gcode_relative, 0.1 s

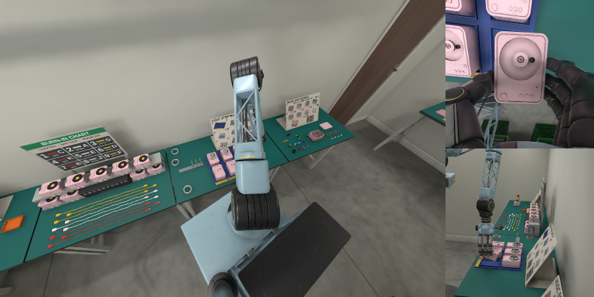R 421 -415 920, 5 -1 -100, -16 -99 0, 76, tips 0 -51 176, 30 49 178, 0 49 178, -30 49 178. Camera 1 161 1935, 49 -34 -80, -57 -82 0

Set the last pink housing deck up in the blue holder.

G91 G1 X-0.1 Y3.3 Z-2.2 A-0.2 B-1.7 C-0.4 S61.3
